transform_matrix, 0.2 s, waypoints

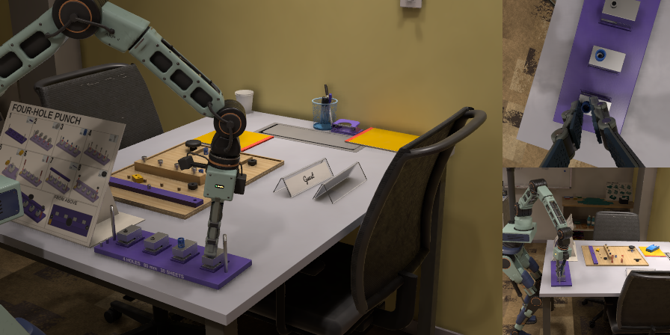R 335 -422 72, -10 13 -99, 80 60 0, 14. Base. Camera -712 -1403 762, 72 60 -34, 63 -78 -2
matrix: -0.592 0.800 -0.103 0.335 0.788 0.601 0.134 -0.422 0.169 -0.002 -0.986 0.072; gripper: 0.014
base: 0.000 0.000 0.000

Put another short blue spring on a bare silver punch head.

matrix: -0.591 0.800 -0.104 0.335 0.789 0.600 0.129 -0.423 0.166 -0.006 -0.986 0.072; gripper: 0.008
